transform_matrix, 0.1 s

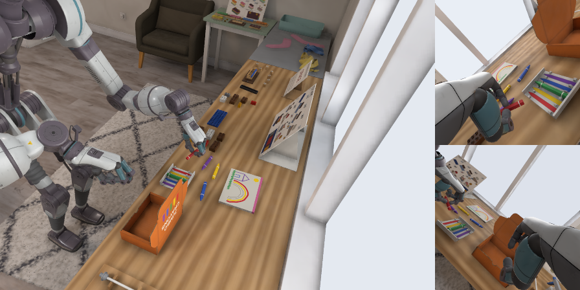R 573 -177 166, 31 2 -95, 93 22 31, 13, tips 24 35 133, 26 82 135, 9 54 93. L 693 191 58, 7 2 -100, -95 30 -6, 0, tips 24 -43 133, 27 -70 136, 9 -55 82. Base. Camera 1025 -661 916, -20 73 -66, 93 36 12
right matrix: -0.210 0.926 0.313 0.573 0.976 0.216 0.016 -0.177 -0.053 0.309 -0.949 0.166; gripper: 0.013; thumb: 0.024 0.035 0.133; index: 0.026 0.082 0.135; middle: 0.009 0.054 0.093
left matrix: -0.294 -0.954 0.067 0.693 -0.955 0.296 0.022 0.191 -0.040 -0.058 -0.998 0.058; gripper: 0.000; thumb: 0.024 -0.043 0.133; index: 0.027 -0.070 0.136; middle: 0.009 -0.055 0.082
base: 0.000 0.000 0.000

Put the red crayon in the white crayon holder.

right matrix: -0.210 0.926 0.313 0.573 0.976 0.216 0.016 -0.176 -0.053 0.309 -0.950 0.166; thumb: 0.024 0.035 0.134; index: 0.025 0.082 0.135; middle: 0.009 0.054 0.092
left matrix: -0.538 -0.824 0.177 0.691 -0.836 0.549 0.015 0.172 -0.109 -0.140 -0.984 0.072; gripper: 0.001; thumb: 0.025 -0.049 0.131; index: 0.028 -0.065 0.133; middle: 0.009 -0.055 0.079
